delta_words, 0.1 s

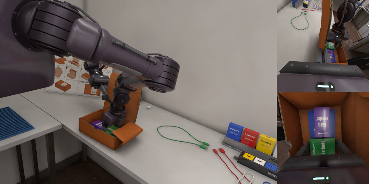R -88 568 901, -21 97 15, 59 1 80, 87. L -119 442 1034, 52 55 -65, -65 -24 -72, 5. Base. Camera 1387, 3 37 93, 100 -8 0

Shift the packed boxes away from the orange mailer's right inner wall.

R away 1 tipaway 0 close 2 L right 0 close 5
